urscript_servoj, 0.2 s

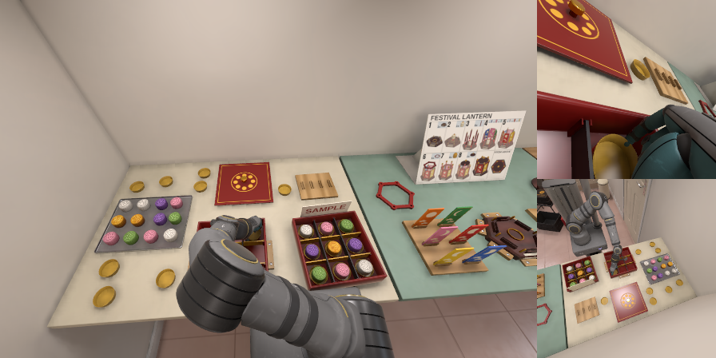R joints -81 48 -42 116 -16 30 109, 405 175 22, 1 -1 -100, 70 -72 2, 35, tips 13 6 104, 13 71 105, 5 37 58. Torso joints 581. Base. Head -5 48. Camera 18 153 732, 67 -6 -74, -8 -100 0
servoj([-1.4216, 0.8342, -0.7380, 2.0187, -0.2813, 0.5180, 1.9064])
rq_move(144)
set_thumb([0.013, 0.006, 0.104])
set_index([0.013, 0.071, 0.105])
set_middle([0.005, 0.037, 0.058])
set_torso([0.581])
set_base([0.000, 0.000, 0.0000])
set_head([-0.0805, 0.8301])

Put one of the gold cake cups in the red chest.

rq_move(152)
set_thumb([0.013, 0.007, 0.104])
set_index([0.013, 0.070, 0.105])
set_base([0.000, 0.000, -0.0001])
set_head([-0.0826, 0.8300])
